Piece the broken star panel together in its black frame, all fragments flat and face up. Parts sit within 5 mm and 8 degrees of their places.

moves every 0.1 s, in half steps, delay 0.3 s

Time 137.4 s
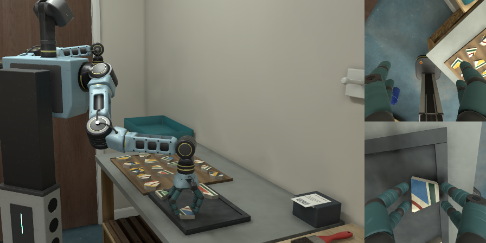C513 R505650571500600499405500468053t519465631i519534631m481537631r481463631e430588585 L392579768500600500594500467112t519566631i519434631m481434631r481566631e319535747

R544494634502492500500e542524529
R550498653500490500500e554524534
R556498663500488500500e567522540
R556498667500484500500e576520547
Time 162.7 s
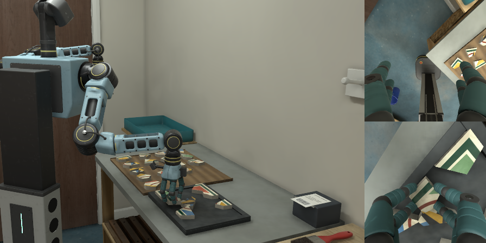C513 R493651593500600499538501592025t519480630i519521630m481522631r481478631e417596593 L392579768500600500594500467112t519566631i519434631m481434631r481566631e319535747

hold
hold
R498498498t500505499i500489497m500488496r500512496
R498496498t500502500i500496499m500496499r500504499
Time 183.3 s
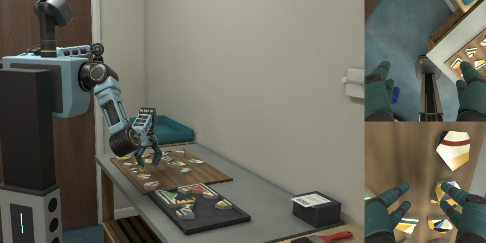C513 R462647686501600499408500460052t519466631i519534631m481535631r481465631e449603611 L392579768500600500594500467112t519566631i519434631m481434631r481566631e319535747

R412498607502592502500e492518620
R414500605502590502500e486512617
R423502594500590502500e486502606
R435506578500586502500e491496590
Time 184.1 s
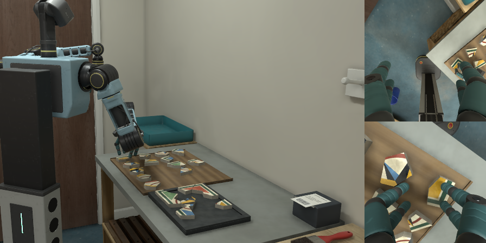C513 R434648721501600499421501561052t519466631i519534631m481535631r481465631e449610648 L392579768500600500594500467112t519566631i519434631m481434631r481566631e319535747

R498500500500504502500
hold
hold
hold
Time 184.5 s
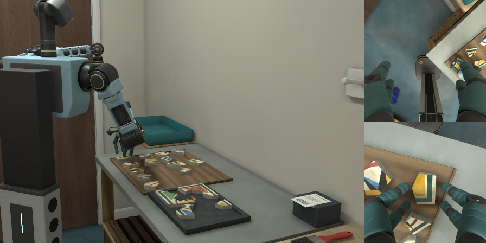C513 R430648726500600500437500577052t519466631i519534631m481535631r481465631e449609653 L392579768500600500594500467112t519566631i519434631m481434631r481566631e319535747

hold
R500500498
R502500498
hold
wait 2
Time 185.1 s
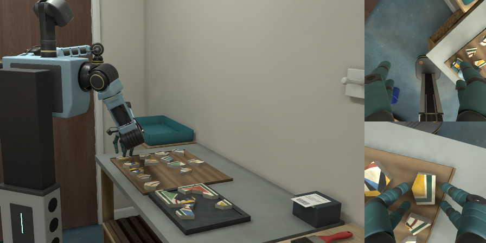C513 R430648726499600500437500578052t519466631i519534631m481535631r481465631e449609653 L392579768500600500594500467112t519566631i519434631m481434631r481566631e319535747

R498516498e510496501
R498530496e518492500
R498534496e518492500
R500526498
R500516498
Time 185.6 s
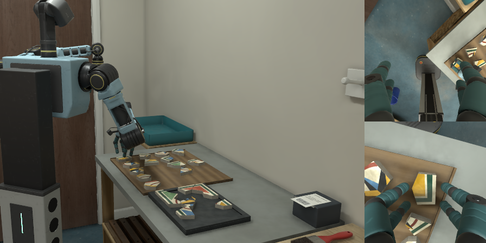C513 R430649726499600500437500578052t519466631i519534631m481535631r481465631e449609653 L392579768500600500594500467112t519566631i519434631m481434631r481566631e319535747

hold
hold
hold
R498498498
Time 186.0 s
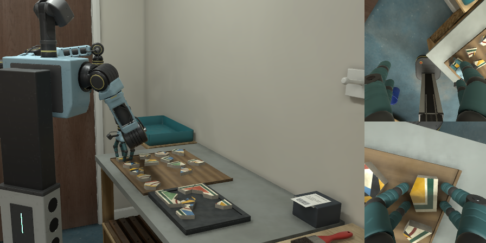C513 R430654726500600500437500578052t519466631i519534631m481535631r481465631e452608653 L392579768500600500594500467112t519566631i519434631m481434631r481566631e319535747

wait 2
Rt500505500i500495500m500495500r500506500
Rr500510500
Rt500505500i500495500m500495500r500505500
Rt500505500i500495500m500495500r500505500
Rt500505500i500495500m500495500r500504500
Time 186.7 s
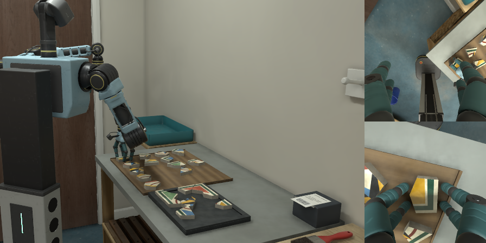C513 R430654726500600500437500578051t519466631i519533631m481534631r481466631e452608653 L392579768500600500594500467112t519566631i519434631m481434631r481566631e319535747

Rt500501500i500499500m500499500r500501500
Rt500504499i500493499m500493499r500508498
Rt500508498i500487497m500487497r500514496
R500496498t500510497i500483495m500482495r500518495
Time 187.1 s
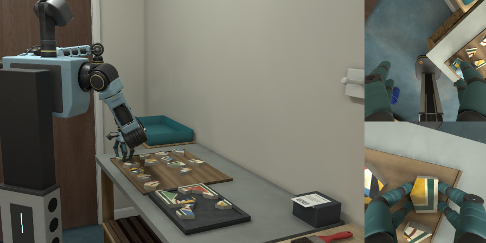C513 R430654726499600500437500578040t519473631i519528631m481529631r481472631e452608653 L392579768500600500594500467112t519566631i519434631m481434631r481566631e319535747

R500480498
R502462498
R513454492500502498500m500484496
R532458482500506498500
R564470466500514500500
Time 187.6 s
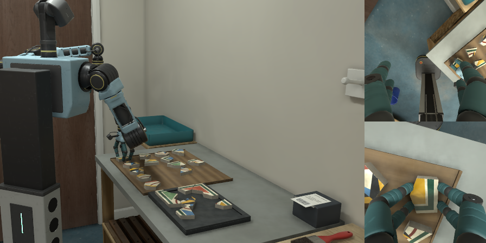C513 R430654726499600500437500578037t519474630i519527631m481528631r481473631e452608653 L392579768500600500594500467112t519566631i519434631m481434631r481566631e319535747

R597480450500524500500
R625490433500534500500
R641494419500542500500
R648490410500546500500
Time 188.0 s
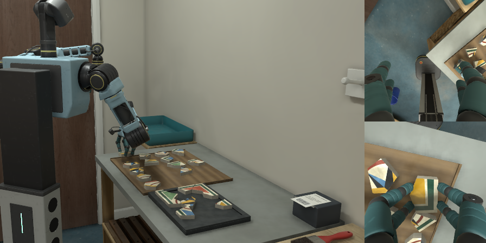C513 R435647724500600500440500580037t519474630i519527631m481528631r481473631e455606651 L392579768500600500594500467112t519566631i519434631m481434631r481566631e319535747

R650482404500548498500e533466403
R645474400498548498500
R640470393498550498500
R636468387498550498500
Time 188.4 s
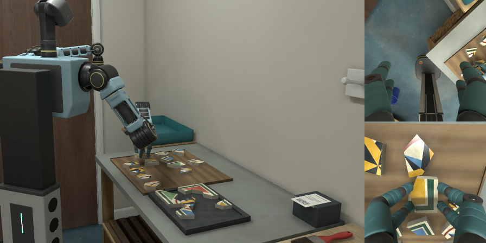C513 R457645711499600500459499591037t519474630i519527631m481528631r481473631e463602635 L392579768500600500594500467112t519566631i519434631m481434631r481566631e319535747

R631466382498550498500
R626464376498550498500
R622462371498550498500
R615462366498550498500
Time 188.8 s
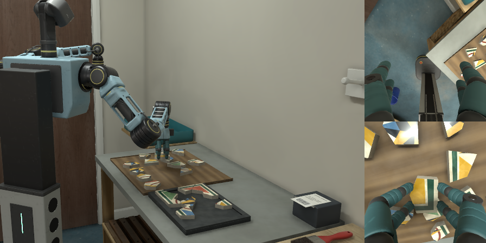C513 R482641694499600501486499599037t519474630i519527631m481528631r481473631e466596619 L392579768500600500594500467112t519566631i519434631m481434631r481566631e319535747

R611462362498550498500
R604462357498550498500
R599464351498550498500
R593464346496550498500
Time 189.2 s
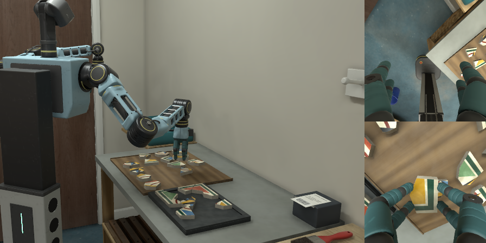C513 R503635673499600501515499599037t519474630i519527631m481528631r481473631e464592608 L392579768500600500594500467112t519566631i519434631m481434631r481566631e319535747

R586464343496550498500
R578466340496550498500
R571468336498550498500
R565470333498550498500
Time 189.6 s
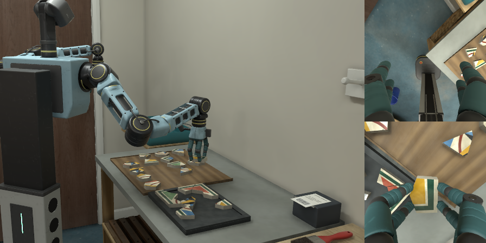C513 R521628649499600501543499590037t519474630i519527631m481528631r481473631e462589602 L392579768500600500594500467112t519566631i519434631m481434631r481566631e319535747

R558472330498552500500
R554476328498550500500
R546478329498548500500
R539482338496542498500
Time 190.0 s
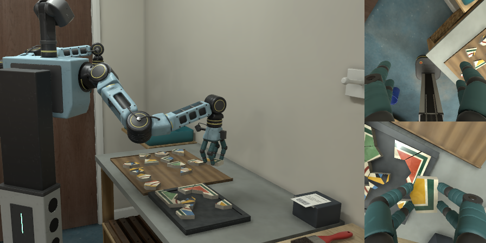C513 R534622622500600501567499575037t519474630i519527631m481528631r481473631e463585599 L392579768500600500594500467112t519566631i519434631m481434631r481566631e319535747

R531486351496536498500
R519490385496526498500
R509494420496518500500
R503498455
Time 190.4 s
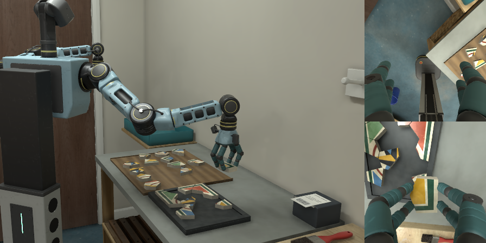C513 R543618593500600502584499553037t519474630i519527631m481528631r481473631e468576597 L392579768500600500594500467112t519566631i519434631m481434631r481566631e319535747

hold
hold
hold
hold
